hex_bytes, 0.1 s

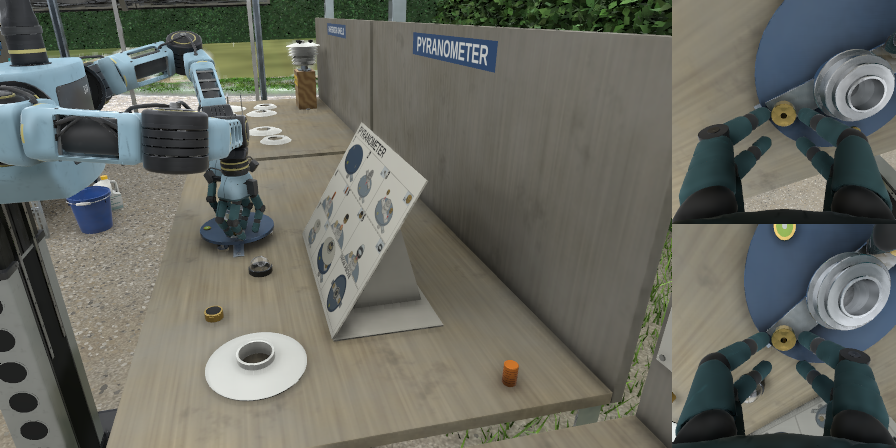R -225 445 987, 0 100 0, 51 0 86, 29, tips 18 -23 131, 19 23 131, -19 22 131, -19 -22 131. L -283 446 1127, 0 100 0, -29 0 -96, 28, tips 18 22 131, 19 -22 131, -19 -22 131, -19 22 131. Base. Camera 498, -1 41 91, 100 3 0

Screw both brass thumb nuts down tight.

7FD7F7807800820861D0780081A8008007DF8008007E47FF8008218008017F77FD7FE81286FD498007E18008008218008008228018007E47FF800800800
